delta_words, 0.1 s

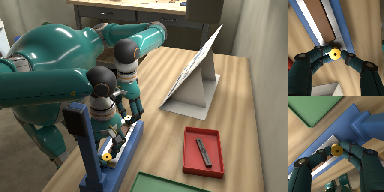R -91 498 457, 0 100 0, -82 0 -57, 16, tips 0 -17 145, 12 16 146, -12 16 146. L -45 495 630, 0 100 0, -76 0 66, 17, tips 0 17 145, 12 -16 146, -12 -17 146. Base. Camera 588, 1 55 84, 100 -2 0

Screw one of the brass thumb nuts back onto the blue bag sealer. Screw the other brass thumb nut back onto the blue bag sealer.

R left 1 up 5 near 2 ccw 5 open 1t500498500i500502500m500502500 L right 2 up 1 ccw 5 open 1t500502500i500499500m500499500 B500500500
